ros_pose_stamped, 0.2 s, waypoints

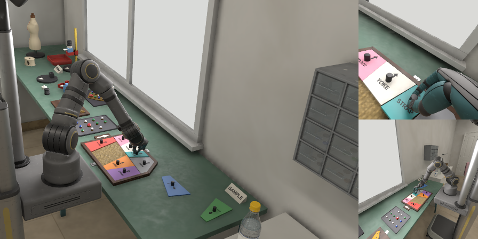R 457 154 795, -8 37 -93, 99 15 -3, 3, tips 13 28 104, 14 49 105, 6 37 53. Base. Camera -314 -1219 1739, 53 73 -44, 83 -55 9
pose: {position: {x: 0.4569, y: 0.1538, z: 0.7949}, orientation: {x: -0.643, y: -0.741, z: -0.114, w: 0.155}}
gripper: {position: 0.0028}
thumb: {thumb_x: 0.0129, thumb_y: 0.0277, thumb_z: 0.1044}
index: {index_x: 0.0135, index_y: 0.0490, index_z: 0.1053}
middle: {middle_x: 0.0058, middle_y: 0.0373, middle_z: 0.0535}
base: {forward: 0.0000, left: 0.0000, turn_left: 0.000}

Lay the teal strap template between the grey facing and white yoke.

pose: {position: {x: 0.4596, y: 0.1538, z: 0.7946}, orientation: {x: -0.642, y: -0.742, z: -0.114, w: 0.157}}
gripper: {position: 0.0000}
thumb: {thumb_x: 0.0144, thumb_y: 0.0389, thumb_z: 0.1011}
index: {index_x: 0.0151, index_y: 0.0389, index_z: 0.1014}
middle: {middle_x: 0.0058, middle_y: 0.0374, middle_z: 0.0535}
